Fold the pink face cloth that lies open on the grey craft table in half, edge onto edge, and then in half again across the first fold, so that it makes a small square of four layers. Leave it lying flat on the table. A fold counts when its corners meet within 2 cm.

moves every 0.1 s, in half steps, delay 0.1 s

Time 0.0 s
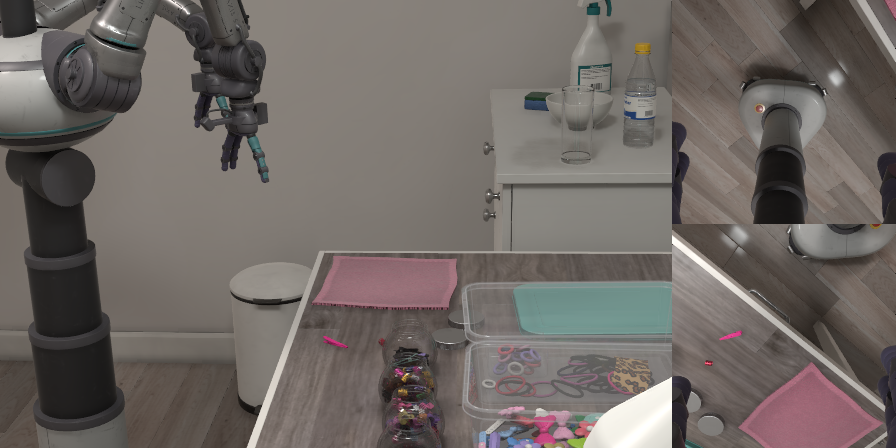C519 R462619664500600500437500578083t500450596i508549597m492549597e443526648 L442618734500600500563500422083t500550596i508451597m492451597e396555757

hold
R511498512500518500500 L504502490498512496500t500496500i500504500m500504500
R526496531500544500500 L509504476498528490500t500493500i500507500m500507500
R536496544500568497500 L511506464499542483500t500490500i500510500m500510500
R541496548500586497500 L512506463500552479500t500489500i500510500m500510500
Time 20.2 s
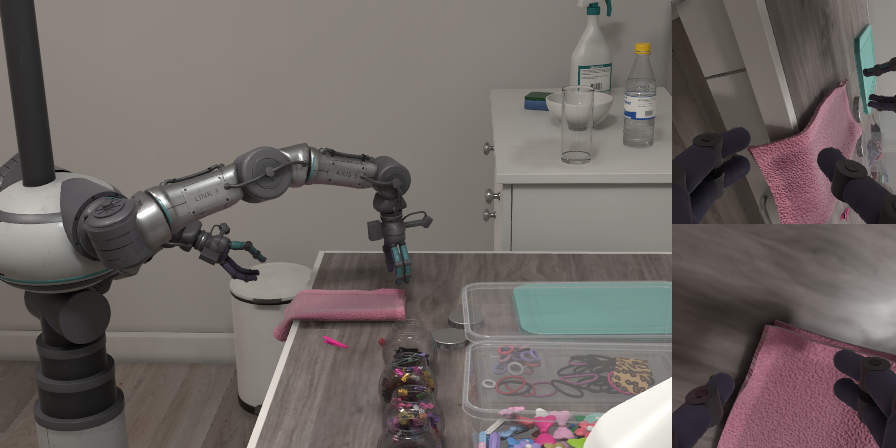C519 R520675697507600503543500410046t500471596i508528597m492528597e465623675 L458678721586550492543419461031t500521596i508479597m492479597e380683749

R507486498498462496500 L509482546501500514500e514454547
R504492498499480499500 L506490527e507472528
hold
hold
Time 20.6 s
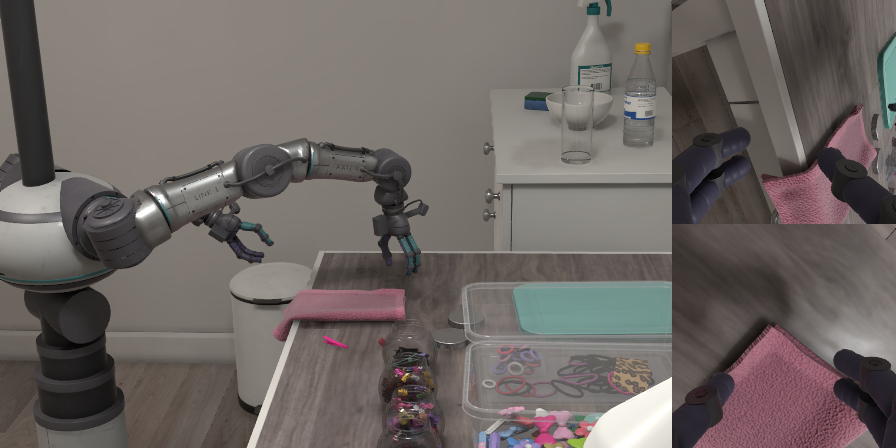C519 R521672697509600504564497423046t500471596i508528597m492528597e466623674 L460675729582557492550423461031t500521596i508479597m492479597e382677755

hold
hold
hold
hold
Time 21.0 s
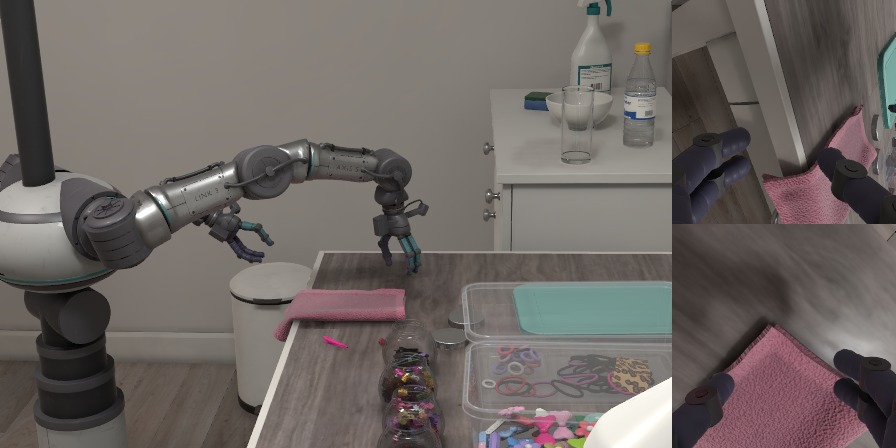C519 R521672697509600504564498423046t500471596i508528597m492528597e466623674 L460675729582557492550423461031t500521596i508479597m492479597e382677756

hold
hold
R498512490499476501500t500501500i500499500m500499500 Lt500501500i500499500m500499500
R496524480499450504500t500504500i500496500m500496500 Lt500505500i500496500m500495500
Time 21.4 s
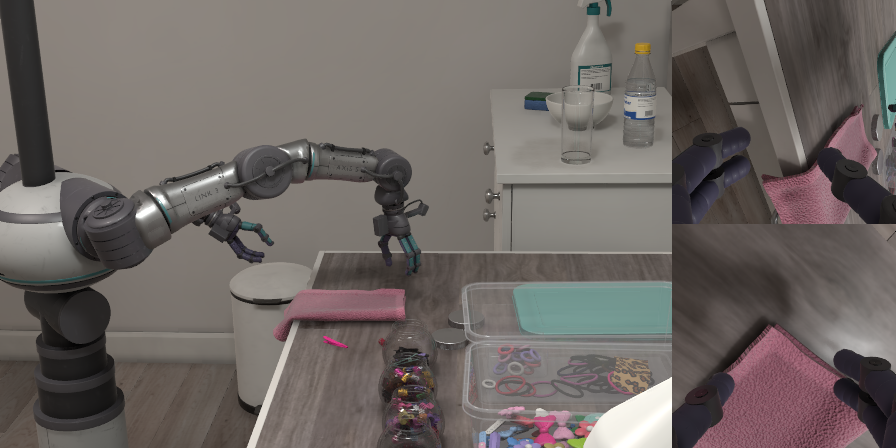C519 R521672697509600504565498424046t500471596i508528597m492528597e466623674 L460675729582557492550423461031t500521596i508479597m492479597e382677756

R496528478500438506500t500505500i500495500m500495500 Lt500508500i500492500m500492500
R496528480500434506500t500505500i500495500m500495500 Lt500510500i500490500m500490500
R498530485500434506500t500504499i500497499 Lt500511500i500488500m500489500
R499532486500438506500t500510498i500493499m500493499 Lt500512500i500488500m500488500
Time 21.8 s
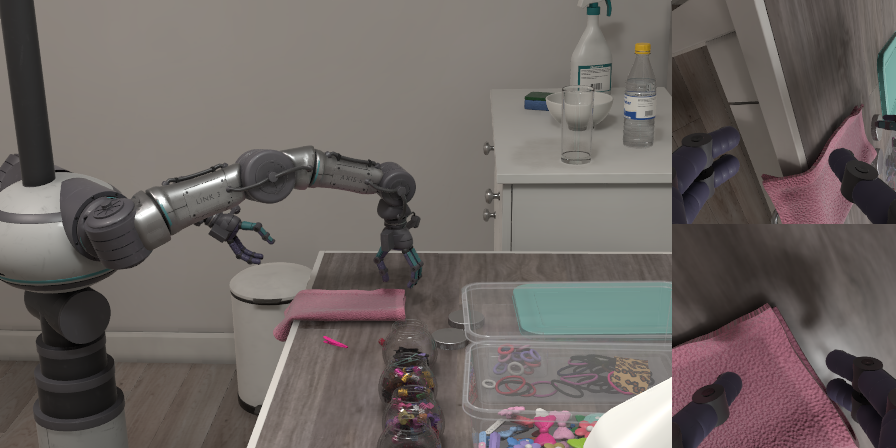C519 R520679692502600507592501461036t500476596i508523597m492523597e468626671 L460675729582557492550423461047t500530596i508471597m492471597e382677756

R499534489502456504500t500501500i500499500m500499500 Lt500512500i500488500m500488500
R500534494501476501500 Lt500512500i500488500m500488500
R500528497t500496501 Lt500510500i500489500m500489500
R501518499 Lt500507500
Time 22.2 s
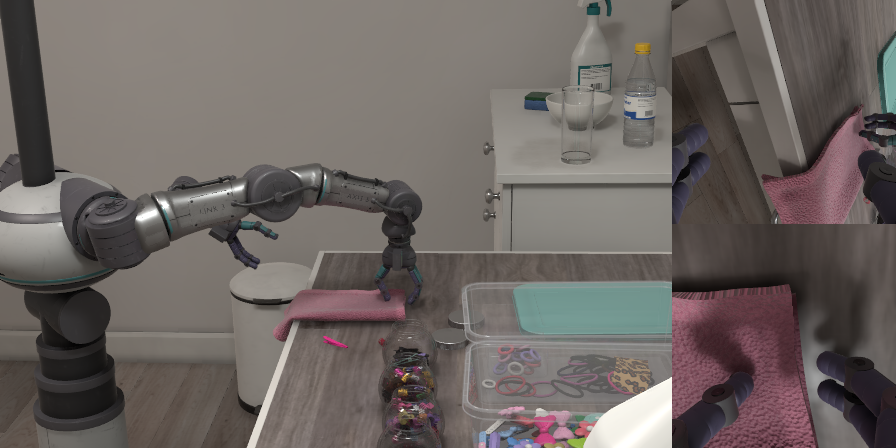C519 R520686691498600507599503488031t500479596i508521597m492521597e470631669 L460675729582557492550423461077t500545597i508456597m492456597e382677756

R501512499i500501500
Rt500497501 Li500499500
hold
Rm500502500
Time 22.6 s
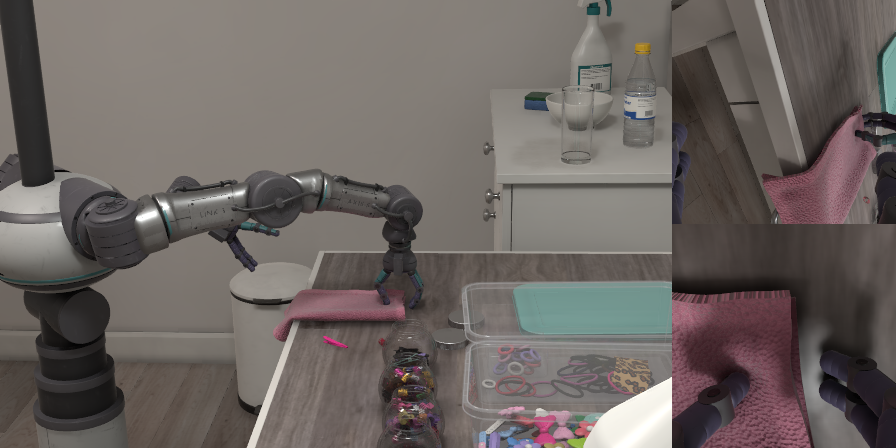C519 R520686691498600508599503488032t500478595i508522597m492521597e470632669 L460675729582557492550423461083t500550596i508451597m492451597e382677756

Rt500500501i500498500m500499500
Rt500504501i500495500m500495500
Ri500495500
Ri500495500
Rt500499501i500495500m500495500
Ri500495500m500495500
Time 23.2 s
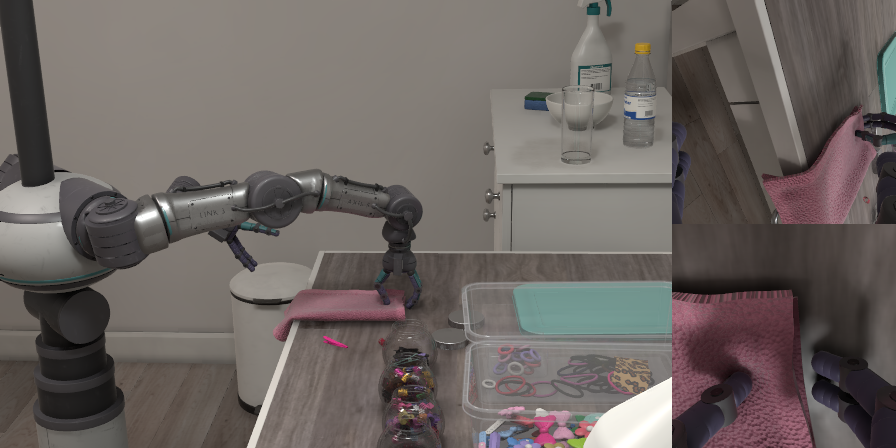C519 R520686691497600508599504488026t500480596i508517597m492517597e470633669 L460675729582557492550423461083t500550596i508451597m492451597e382677756

Ri500495500m500495500
Ri500495500m500495500
Ri500495500m500495500
Ri500494500m500495500
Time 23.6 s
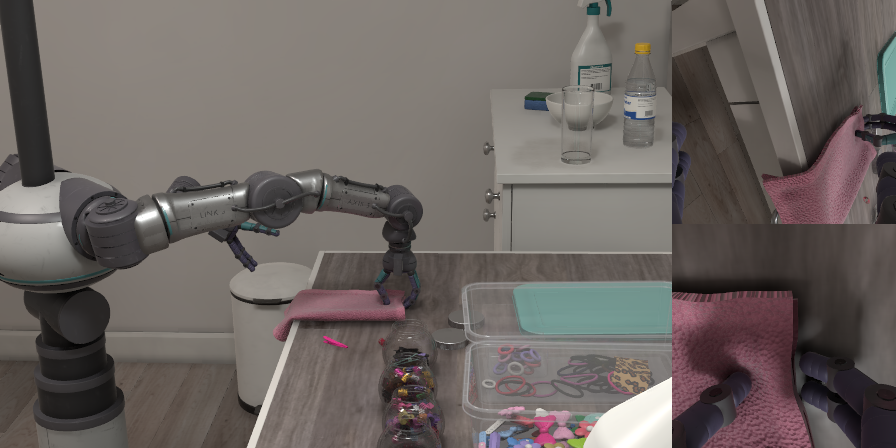C519 R520686691497600508599504488021t500479595i508511597m492511597e470633669 L460675729582557492550423461083t500550596i508451597m492451597e382677756

Ri500494500m500495500
Ri500494500m500495500
Ri500494500m500495500
Ri500494500m500495500
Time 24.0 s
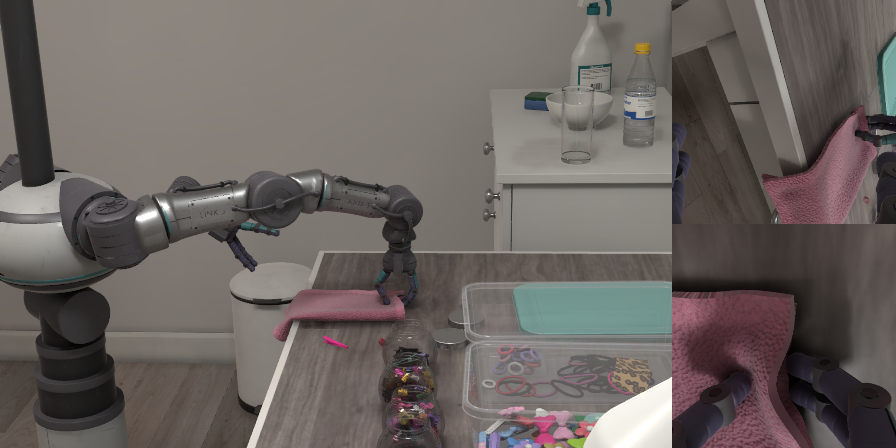C519 R520686691497600508599504488015t500479595i508505597m492506597e470633669 L460675729582557492550423461083t500550596i508451597m492451597e382677756

Ri500494500m500494500
Ri500494500m500494500
Rt500501500i500497498m500498499
Rt500508499i500493496m500494497
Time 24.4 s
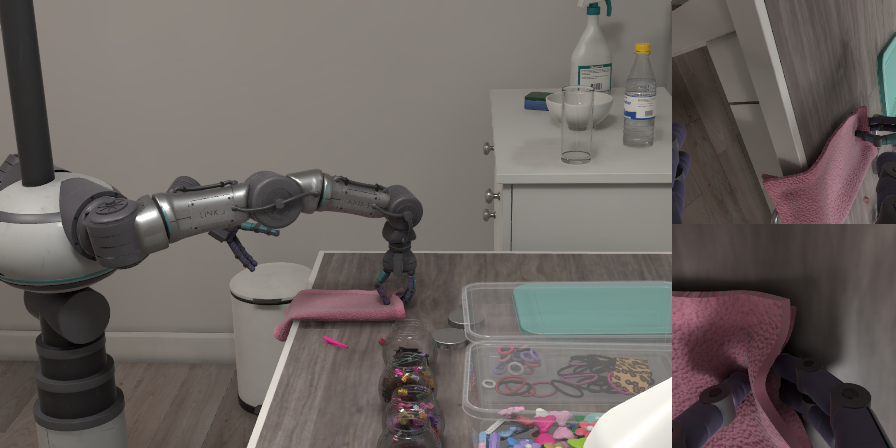C519 R520686691497600508599504488010t500479595i508500598m492501597e470633669 L460675729582557492550423461083t500550596i508451597m492451597e382677756

Rt500515496i500490493m500491494
Rt500518495i500488493m500489493
R501510499
hold
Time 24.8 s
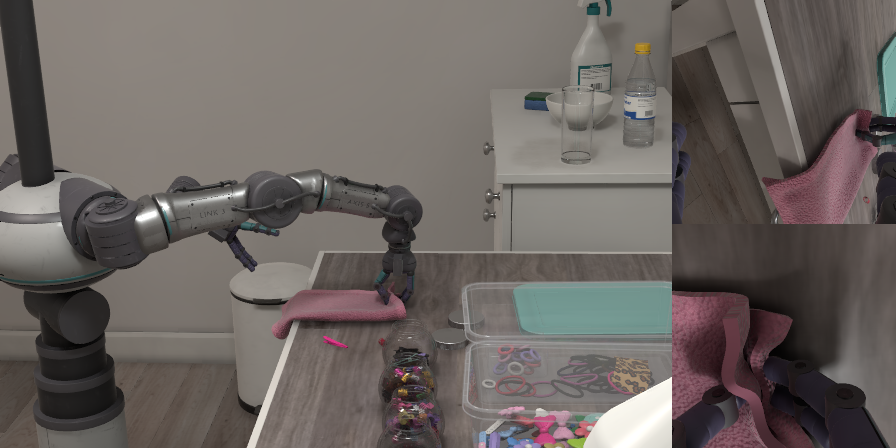C519 R520686691497600508599504488003t500482594i508496595m492497595e470633669 L460675729582557492550423461083t500550596i508451597m492451597e382677756

Rm500492495
hold
hold
hold
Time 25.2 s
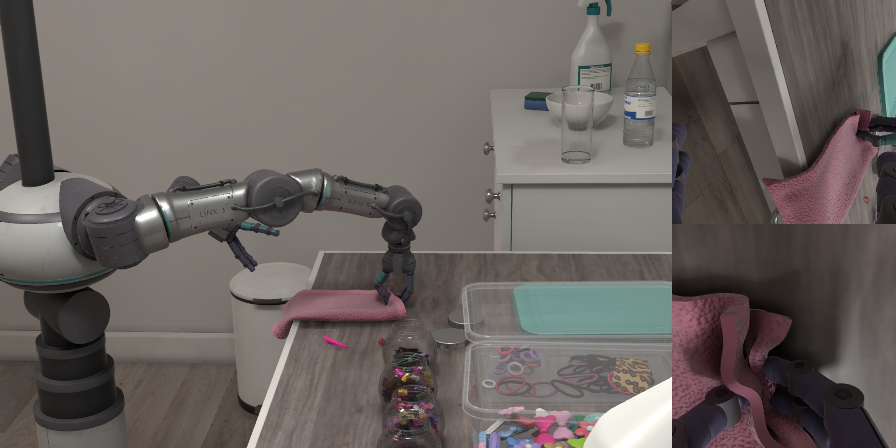C519 R520686691497600508599504488003t500482594i508496595m492497595e470632669 L460675729582557492550423461083t500550596i508451597m492451597e382677756

hold
R504494498
R504478498497500494500
R506456500494500489500m500491495
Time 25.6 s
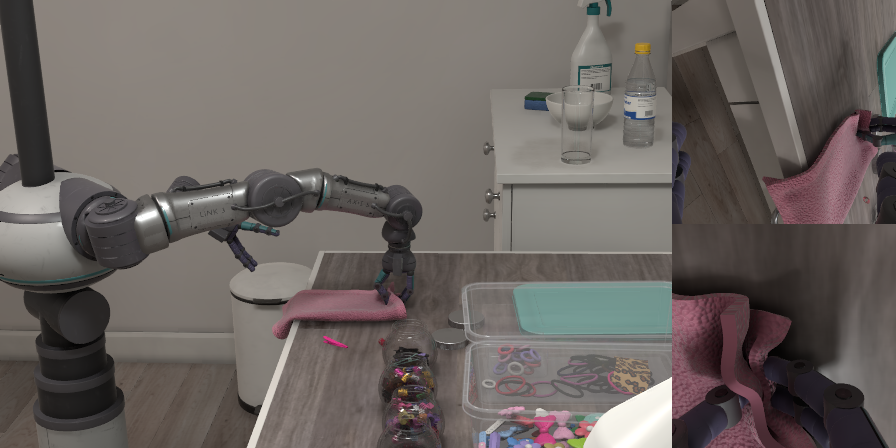C519 R520685690498600507599503488002t500483595i508496596m492497595e470630669 L460675729582557492550423461083t500550596i508451597m492451597e382677756

R507438501494500486500
R513434498494502483500t500515495i500489493m500490494
R515436498494502483500
R518442498494500486500m500489494
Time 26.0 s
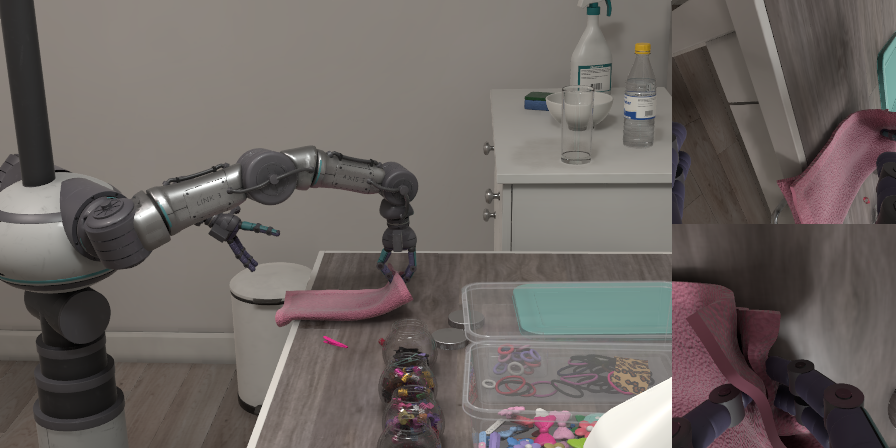C519 R522673690508600503599492488002t500484595i508496596m492498596e467620670 L460675729582557492550423461083t500550596i508451597m492451597e382677756

R517452499495500490500
R515464498498500493500i500488493
R513472498498500493500t500515494
R507484498
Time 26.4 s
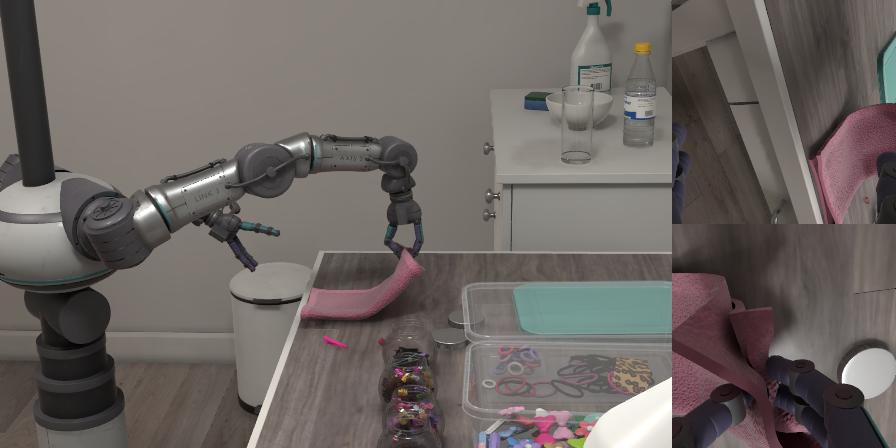C519 R526664690515599500598485488002t500484595i508497596m492498596e468622670 L460675729582557492550423461083t500550596i508451597m492451597e382677756

hold
hold
hold
R485502505501498499500
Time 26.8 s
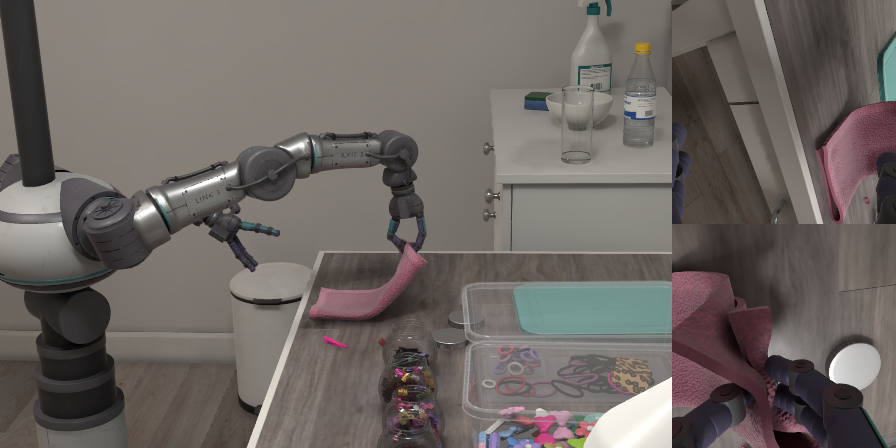C519 R527662690517599499598483488002t500484595i508497596m492498596e468622670 L460675729582557492550423461083t500550596i508451597m492451597e382677756

R465506509501496496500
R447508511500494492500
R435512512499492489500
R430518512499490486500
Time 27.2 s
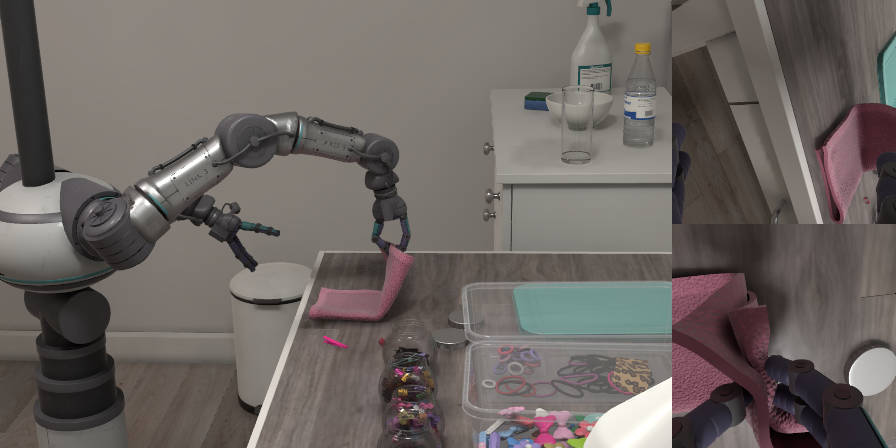C519 R517664692522597501597478492002t500484595i508497596m492498596e458605673 L460675729582557492550423461083t500550596i508451597m492451597e382677756

R430522512499490486500
R431528510498490485500
R434532510498488485500
R440536510499490486500
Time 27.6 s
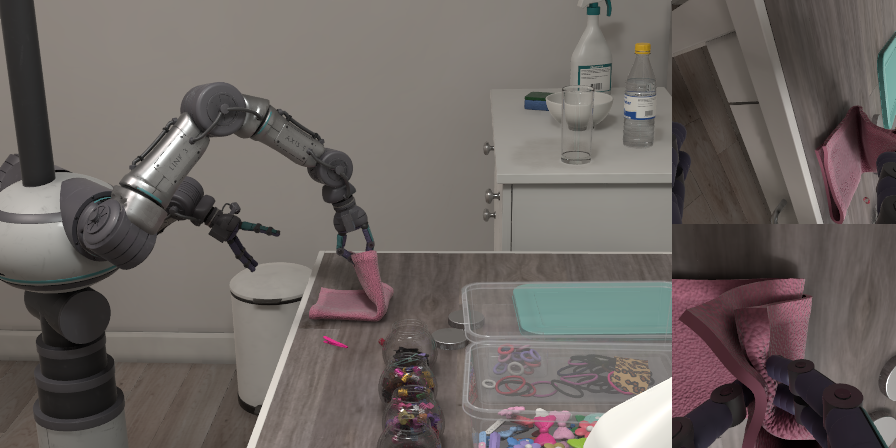C519 R504669694532595502595468499002t500484595i508497597m492498596e449598676 L460675729582557492550423461083t500550596i508451597m492451597e382677756

R449538508498492487500
R461536508498492490500m500488493
R471532506498494493500
R480526504
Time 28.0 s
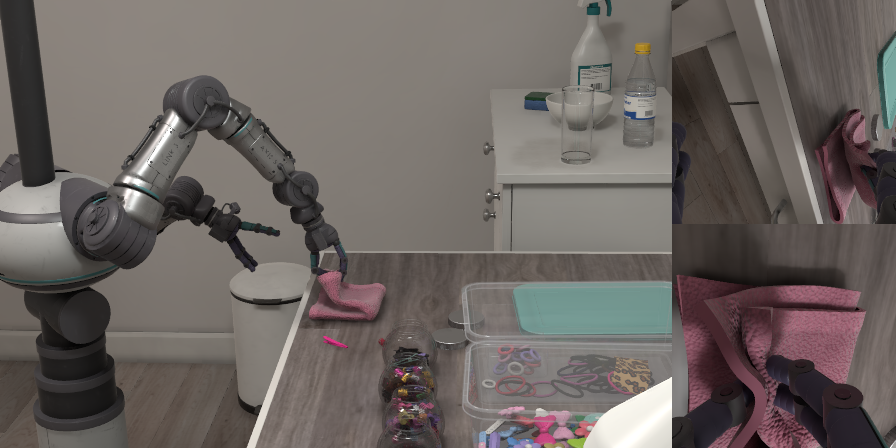C519 R494677696541591503591459506002t500484595i508497597m492498596e441597683 L460675729582557492550423461083t500550596i508451597m492451597e382677756

R487520502500498497500
R492512500
hold
R500500500
